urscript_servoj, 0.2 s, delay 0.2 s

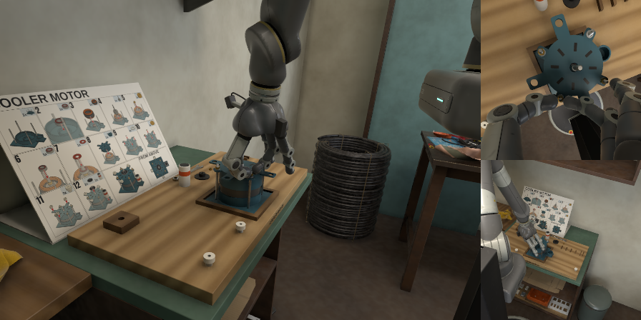R joints -39 41 -33 132 51 15 76, 473 9 119, 12 -16 -98, -50 -86 8, 8, tips 0 -17 159, 30 94 176, 0 14 160, -30 100 175. Torso joints 884. Camera 305 635 379, 28 -90 -34, -95 -32 6
servoj([-0.6767, 0.7132, -0.5806, 2.2974, 0.8886, 0.2662, 1.3234])
rq_move(242)
set_thumb([0.000, -0.017, 0.159])
set_index([0.030, 0.094, 0.176])
set_middle([0.000, 0.014, 0.160])
set_ring([-0.030, 0.100, 0.175])
set_torso([0.884])

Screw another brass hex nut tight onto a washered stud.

servoj([-0.5551, 0.6683, -0.4448, 2.2932, 0.5043, 0.1961, 0.8064])
rq_move(241)
set_thumb([0.000, -0.016, 0.158])
set_index([0.030, 0.119, 0.161])
set_middle([0.000, 0.015, 0.160])
set_ring([-0.030, 0.122, 0.159])
